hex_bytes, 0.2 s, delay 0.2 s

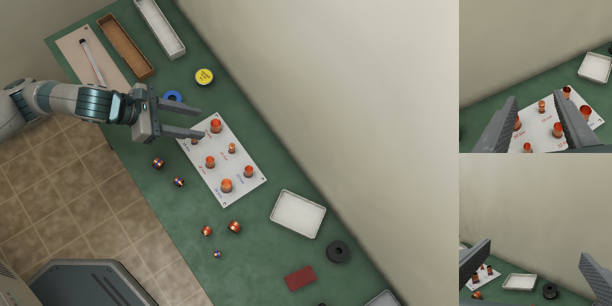R 212 1053 -21, 22 7 97, 94 24 -23, 128. L -59 1151 498, 81 58 8, 16 -8 -98, 52. Camera 1338, 2 94 35, 100 -2 0

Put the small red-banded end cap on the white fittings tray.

8008008008008008000007AC84A9628C874E7BC981
